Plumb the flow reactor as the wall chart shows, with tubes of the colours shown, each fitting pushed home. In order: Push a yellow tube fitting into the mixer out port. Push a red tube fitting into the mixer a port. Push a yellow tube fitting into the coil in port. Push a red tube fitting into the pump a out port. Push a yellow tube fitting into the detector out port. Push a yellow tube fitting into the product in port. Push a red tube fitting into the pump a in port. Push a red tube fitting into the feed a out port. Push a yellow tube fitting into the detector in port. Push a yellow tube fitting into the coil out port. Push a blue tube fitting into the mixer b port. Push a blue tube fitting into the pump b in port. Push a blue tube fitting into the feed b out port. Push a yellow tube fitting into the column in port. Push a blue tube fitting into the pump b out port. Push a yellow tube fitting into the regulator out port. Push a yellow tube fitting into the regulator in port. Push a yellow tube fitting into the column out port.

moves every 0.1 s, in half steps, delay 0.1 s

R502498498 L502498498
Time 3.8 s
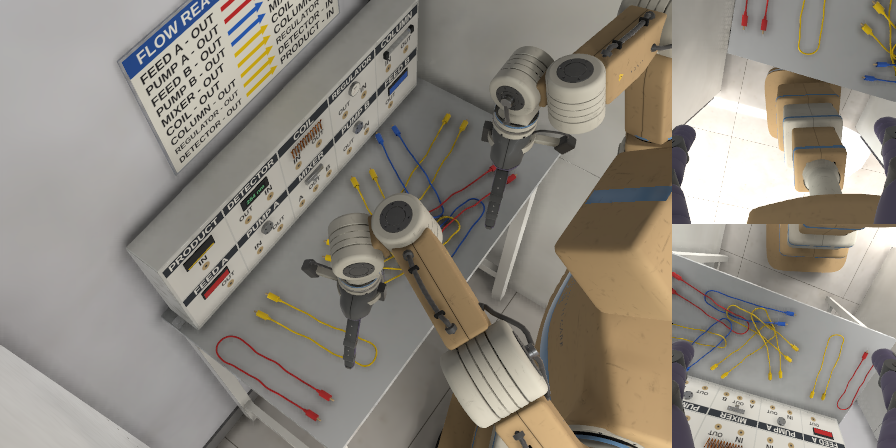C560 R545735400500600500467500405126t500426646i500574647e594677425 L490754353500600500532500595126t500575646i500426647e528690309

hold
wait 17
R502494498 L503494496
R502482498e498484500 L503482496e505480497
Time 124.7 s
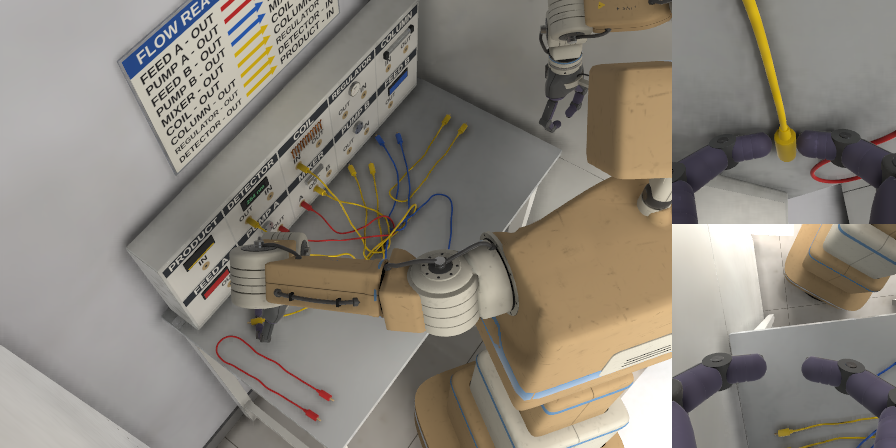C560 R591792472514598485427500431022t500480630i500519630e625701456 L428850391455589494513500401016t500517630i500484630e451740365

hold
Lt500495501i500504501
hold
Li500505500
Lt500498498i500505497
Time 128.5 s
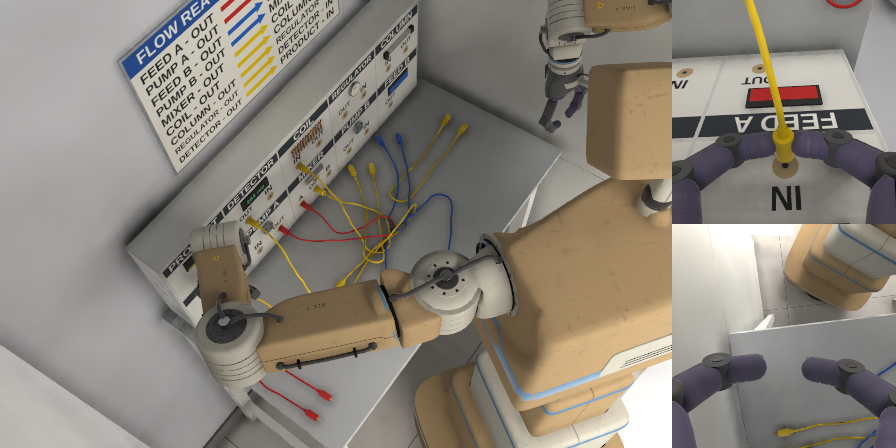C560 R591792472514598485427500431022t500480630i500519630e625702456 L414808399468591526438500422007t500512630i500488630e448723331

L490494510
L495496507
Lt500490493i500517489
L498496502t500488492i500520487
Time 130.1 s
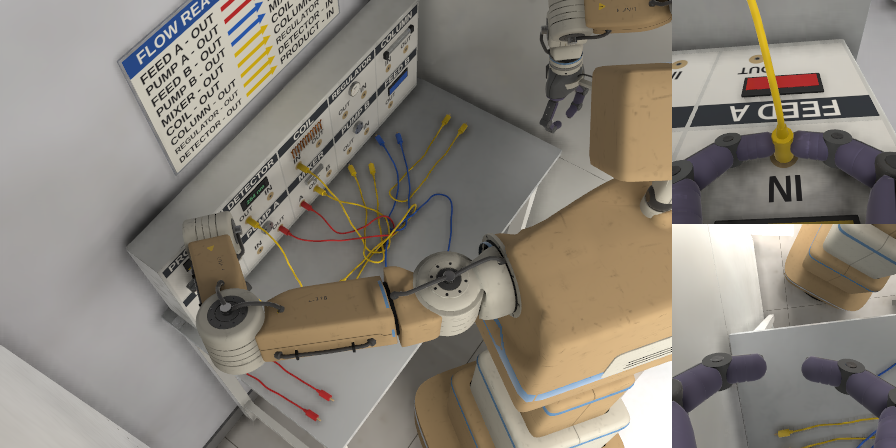C560 R591792471514598485427500431022t500480630i500519630e624702455 L411808401469592525437500422007t500511629i500487630e447723336

L490492508
L495492507
L495494505
hold
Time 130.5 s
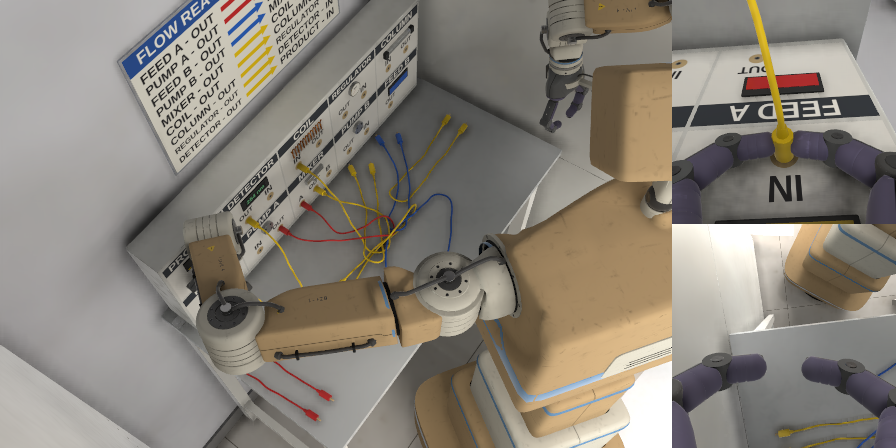C560 R591792472514598485427500431022t500480630i500519630e624702455 L411808401469592525437500422007t500512629i500488630e447723336

hold
hold
L500492502t500490494i500518490
L504490499t500499500i500501500
L507484495t500502500i500498500
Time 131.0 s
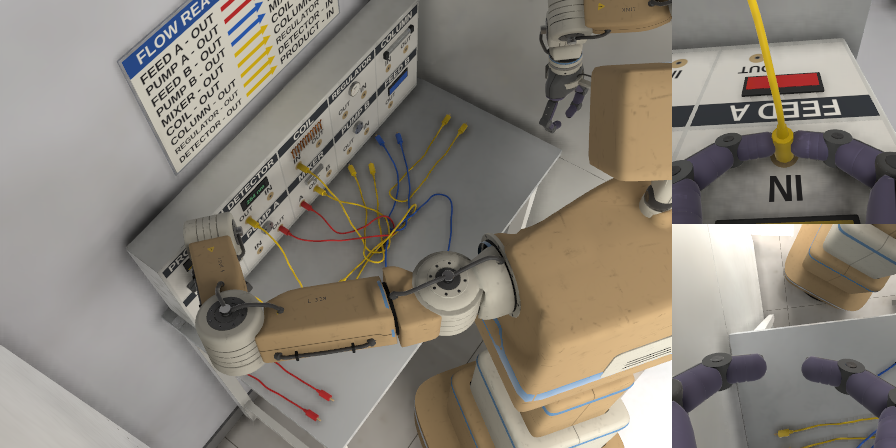C560 R591792472514598485427500431022t500480630i500519630e624702455 L411807401468591525437500422008t500512630i500488631e447723335

L512474492t500504500i500496500
L522462482500506500500t500507500i500494499
L532456472500516500500i500495500
L540462461500536500500
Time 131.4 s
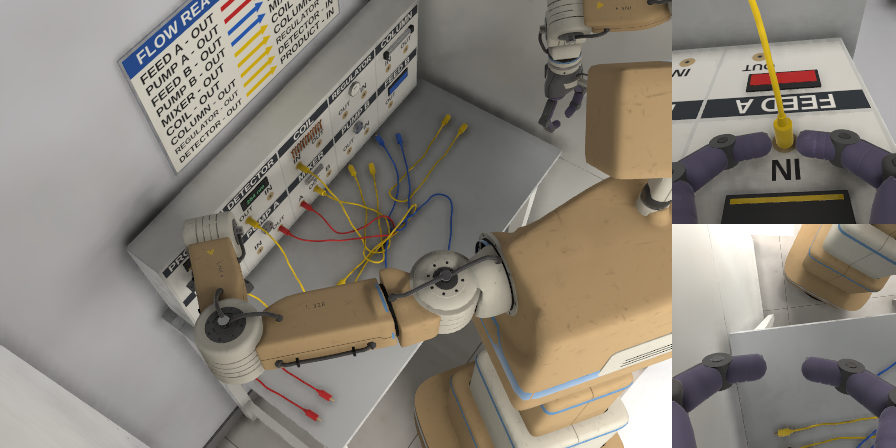C560 R591792472514598485427500431022t500480630i500519630e625701456 L415801399469591527434500425019t500518630i500482630e448722329

Re493502496 L543474456500554500500e525516425
L547486450502566500500e532524423
L548498452502566500500
L548506450500566500500
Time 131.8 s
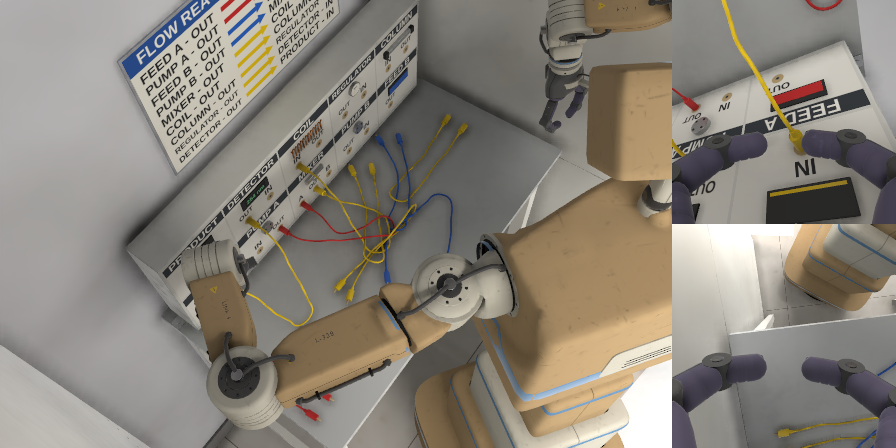C560 R591792472514598485427500431022t500480630i500519630e625701455 L423798391480591537412500453022t500520630i500481630e453725316

L547510450500568500500
L543514449500568500500
L541518449500568500500
L538524450500568500500e508500489
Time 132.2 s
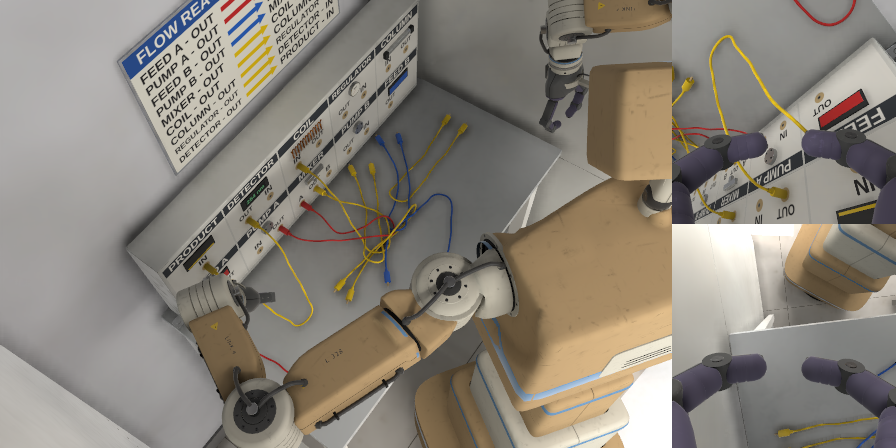C560 R591792472514598485427500431022t500480630i500519630e625701455 L433802380502591542400500505022t500520630i500481630e460726305

L536528452502568500500
L534532450502568500500
L532532451500566500500
L530534453500568500500
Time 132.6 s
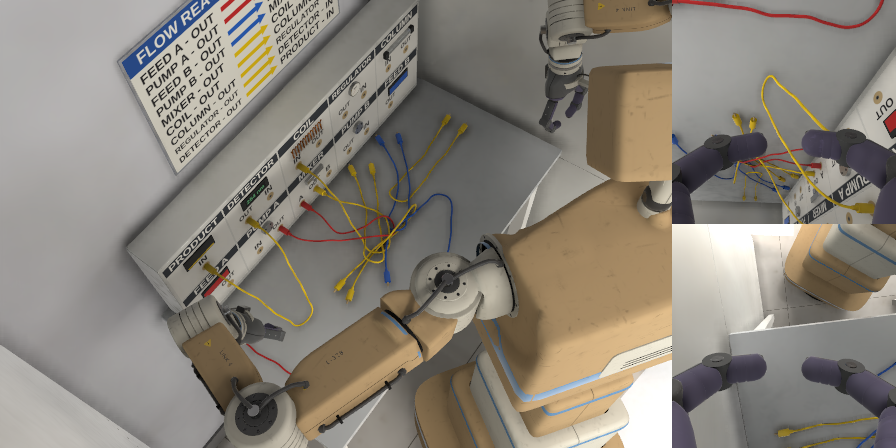C560 R591792472514598485427500431022t500480630i500519630e625702455 L440809370521590538413499549022t500520630i500481630e459725305

L529536455500568500500
L529538455500568500500
L529536455500568500500
L530538453500568500500
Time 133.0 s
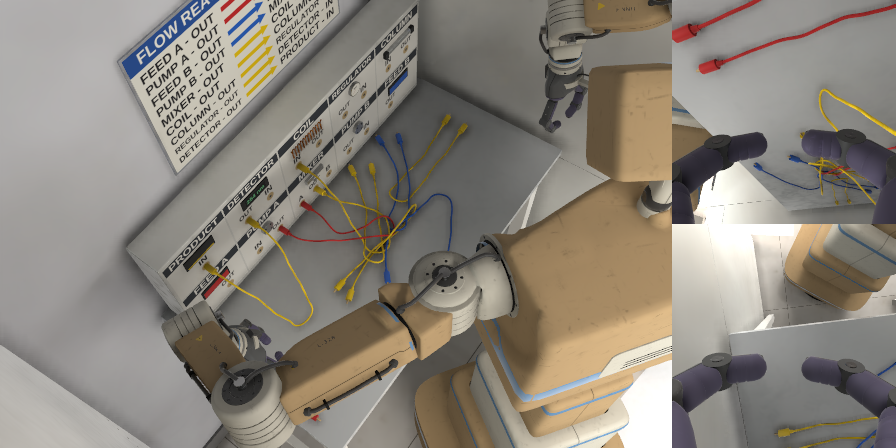C560 R591792472514598485427500431022t500480630i500519630e625702455 L446817360537590524446499584022t500520630i500481630e455722312

L529536455500566500500
L529538455498568500500
L529538457498568500500
L529540457500568500500
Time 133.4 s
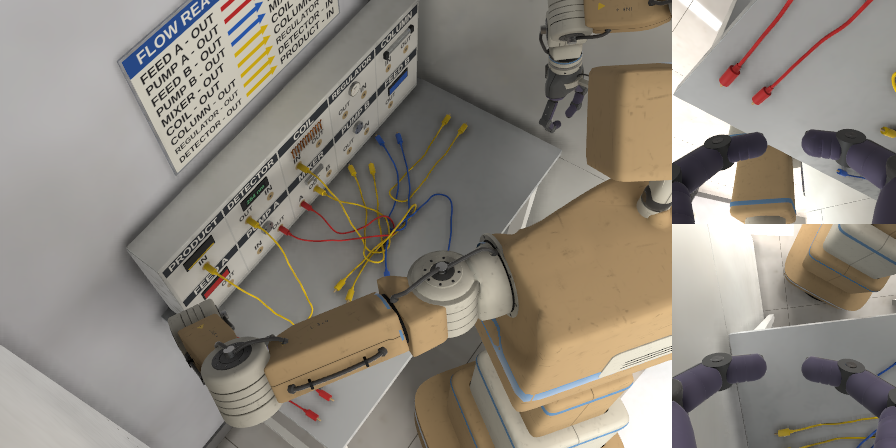C560 R591792472514598485427500431022t500480630i500519630e625701455 L451824352544590507484500599022t500520630i500481630e452723318

L529540457500566500500
L528542459500566500500
L528542463498564500500
L525542468498556500500
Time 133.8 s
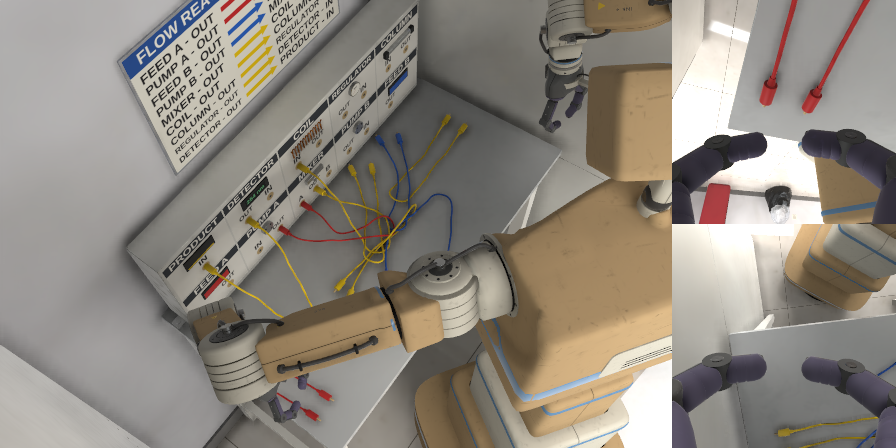C560 R591792472514598485427500431022t500480630i500519630e625701455 L456833343543589487531499595022t500520630i500481630e449726326

L519536475500542500500
L513522484502524500500
hold
L503498496
